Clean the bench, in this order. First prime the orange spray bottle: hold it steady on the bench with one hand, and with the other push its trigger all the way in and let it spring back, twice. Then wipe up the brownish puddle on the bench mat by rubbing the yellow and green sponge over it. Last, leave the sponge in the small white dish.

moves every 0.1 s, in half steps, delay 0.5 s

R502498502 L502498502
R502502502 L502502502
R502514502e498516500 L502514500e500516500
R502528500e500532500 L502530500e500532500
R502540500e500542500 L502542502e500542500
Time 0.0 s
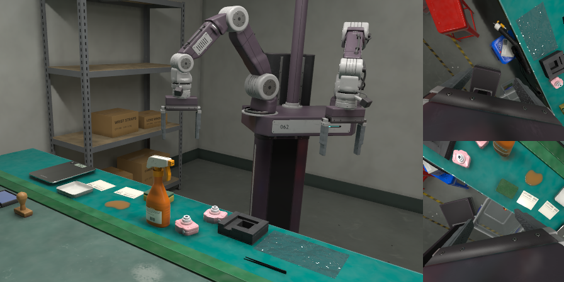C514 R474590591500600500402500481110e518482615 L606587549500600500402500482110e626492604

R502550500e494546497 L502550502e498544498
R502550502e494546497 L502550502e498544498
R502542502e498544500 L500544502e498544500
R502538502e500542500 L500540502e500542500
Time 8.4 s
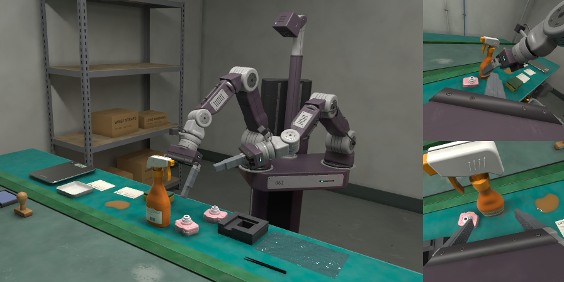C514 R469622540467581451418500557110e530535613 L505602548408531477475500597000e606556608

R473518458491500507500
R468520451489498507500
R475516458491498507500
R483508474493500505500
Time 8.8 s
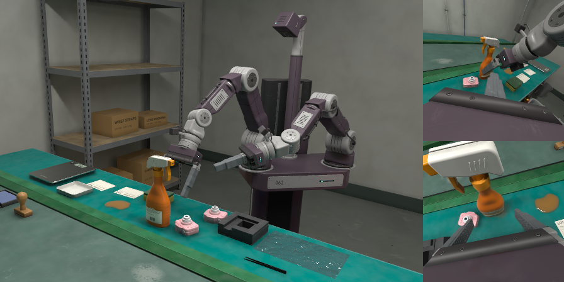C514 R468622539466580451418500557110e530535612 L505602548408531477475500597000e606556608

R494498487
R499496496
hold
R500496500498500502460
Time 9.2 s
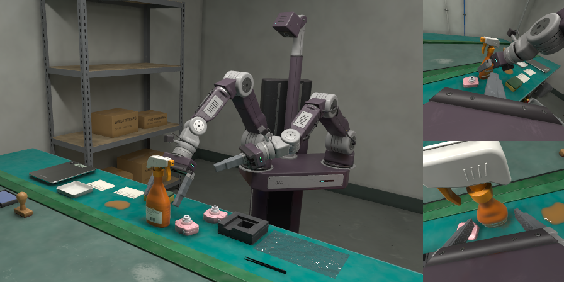C514 R462627530463576446417500556110e524540606 L505602548408531477475500597000e606556608

R502496500500500502460
R502498502500500500460
R502498502500500500481
hold
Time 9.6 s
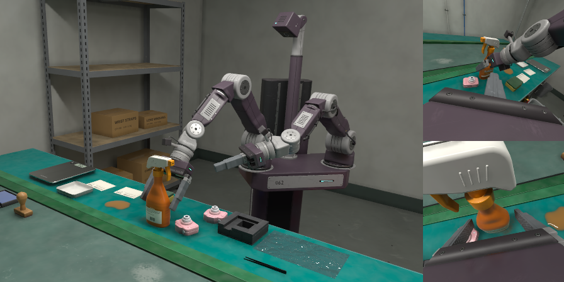C514 R461627529463575445417500556110e523541605 L505602548408531477475500597000e606556608

hold
hold
hold
R502478500500494500500
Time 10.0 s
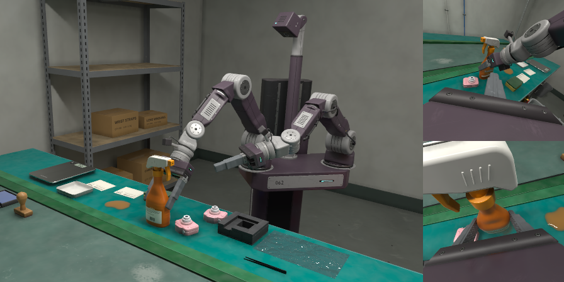C514 R461627528462574445417500556080e523541605 L505602548408531477475500597000e606556608

R504454501500488500500
R506428503498480500500
R515420512498476500500 L503496505
R533436527498474502500
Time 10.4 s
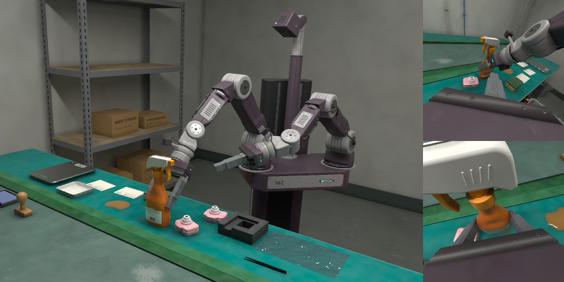C514 R461627528462574445417500556080e523541605 L505602548408531477475500597000e606556608

R551464543498472502500
R562484551498472502500
R563494555500474500500
R561510553500472500500
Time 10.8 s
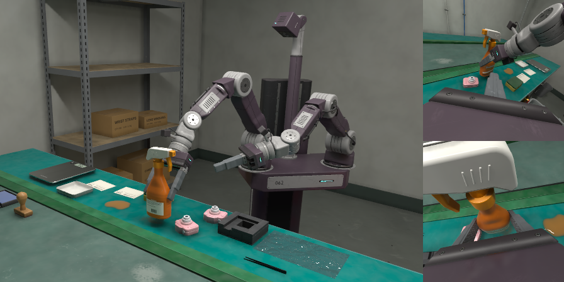C514 R462616529471575441411500545080e525538610 L505602548408531477476500597000e607556608

R554524546500470500500
R535542527500472500500
R517554510502476498500
R506550503500482498500
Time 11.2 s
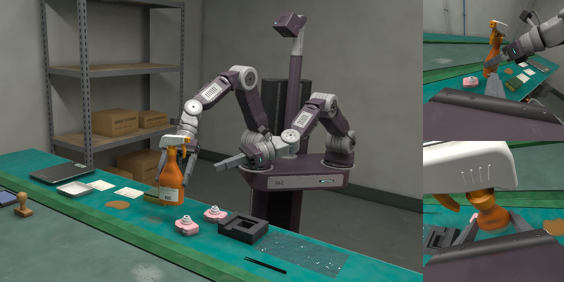C514 R474612539482574435403500526080e531533619 L505602548408531477476499597000e606556608

R504534503500488500500
R503522505
R503516505
hold
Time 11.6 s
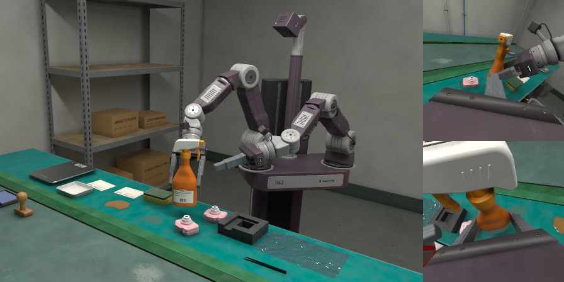C514 R482619545494574433400500508080e531533621 L505602548408531477475500597000e606556608

hold
hold
L490500499
L478502497
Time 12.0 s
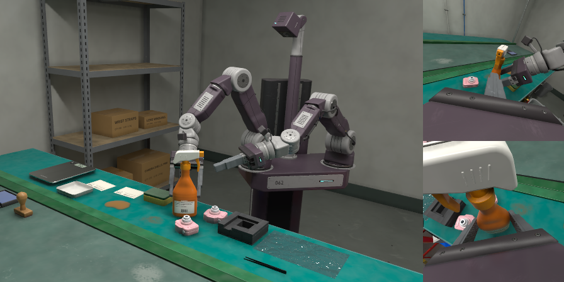C514 R482627545499574433400500501080e524536617 L505602548408531477475500597000e606556608

L466504495
L462504495
L471502494500498500500
L480500495
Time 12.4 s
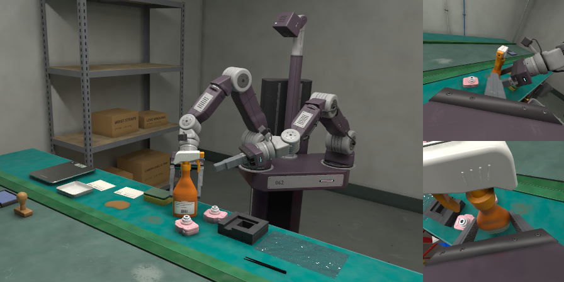C514 R482627545499574433400500501080e524536617 L505602548408531477475500597000e606556608

hold
L498500502
L494498501
L488500502
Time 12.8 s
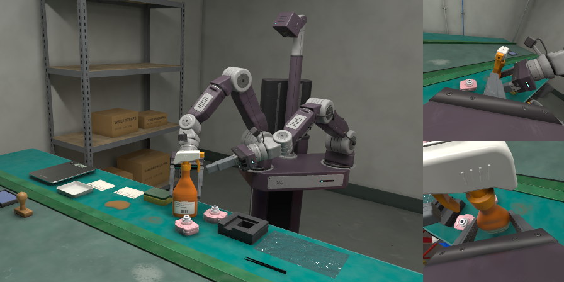C514 R482627545499574433400500501080e524536617 L497604546408531477475500597000e602562607

L482500502
L476502501
L471504502
R504504503 L471500502
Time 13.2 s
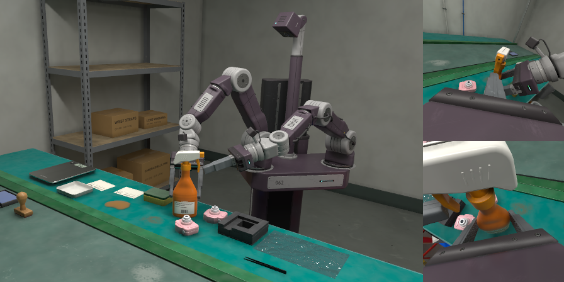C514 R482627545499574433400500501080e524536617 L495604546408531476475499597000e600564606

L475498503
R506506501 L481498504
R508504503
hold
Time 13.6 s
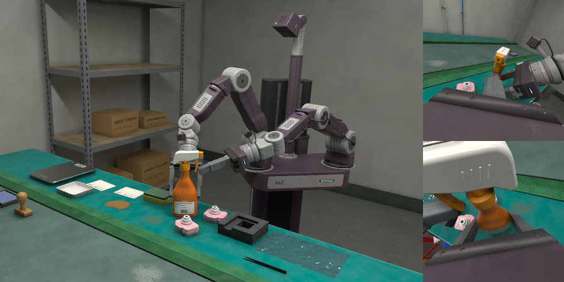C514 R482627545500574433400502501080e523536617 L491605546408532476475499597000e598568606

hold
L505488505
L516486504
L528488502
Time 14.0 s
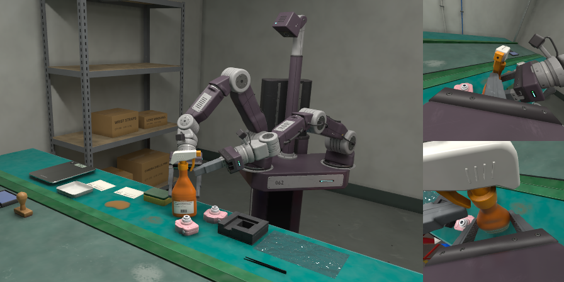C514 R481627545501574432400502502080e523536617 L488606546408532476475500597000e596571605

L534490503
L528492502
L520496501
hold
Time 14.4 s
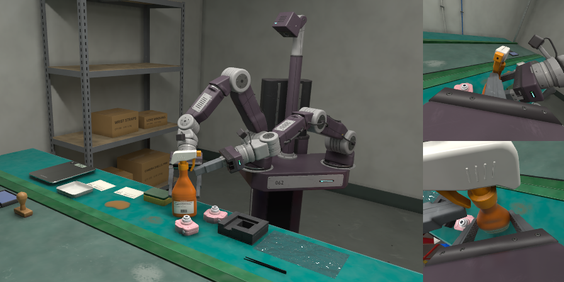C514 R481627545500574432400501502080e523536617 L490605546408532476475500597000e597569606

hold
L496498501
L490500503
L482502502
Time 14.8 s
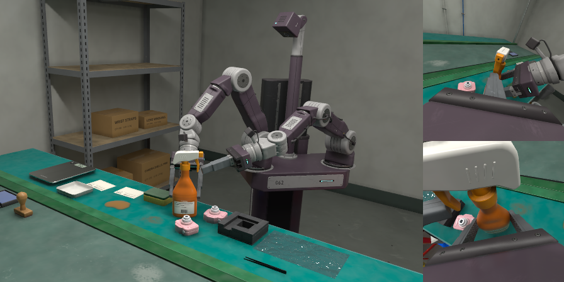C514 R482628545498574433400499501080e524536617 L495604546408531476475500597000e600564606

L478502501
L473502502
L471502502
L477500503
